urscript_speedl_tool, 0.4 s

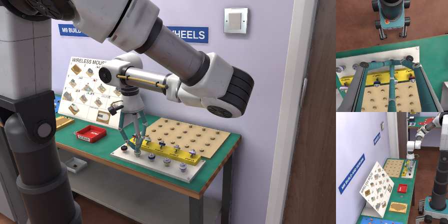R -135 495 832, 0 100 1, -33 0 94, 0, tips 0 -7 199, 4 2 199, -5 3 199. Camera 545, -2 40 92, 100 5 0

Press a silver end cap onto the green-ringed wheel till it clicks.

speedl(in_tool([0.002, -0.001, 0.001, 0.00, 0.00, 0.00]), a=5)
rq_move(255)
set_thumb([0.000, 0.000, 0.000])
set_index([0.000, 0.000, 0.000])
set_middle([0.000, 0.000, 0.000])
